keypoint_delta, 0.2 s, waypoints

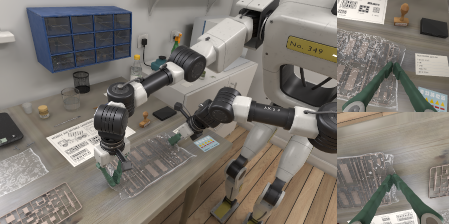R -109 603 473, 0 100 0, -71 0 -70, 0. L 92 595 690, -38 85 37, 69 0 73, 1. Camera 630, 7 55 83, 99 -12 0

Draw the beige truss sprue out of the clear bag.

R502508502500500500500500500 L500500500497500497503500503
